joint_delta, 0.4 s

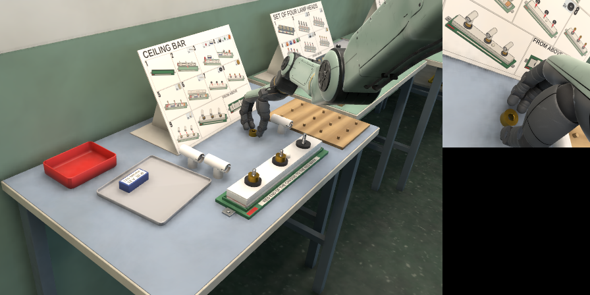R joints 50 41 38 22 -47 -37, 602 -503 26, 0 0 -100, 92 -39 0, 33, tips 20 29 148, 31 82 150, 9 80 150, -14 51 70. Torso joints 729. Base. Camera 57 527 624, 47 -73 -50, -82 -57 7

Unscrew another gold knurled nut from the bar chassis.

R491416707418401640504t500499500i500503500m500505500r500498509 B500500500
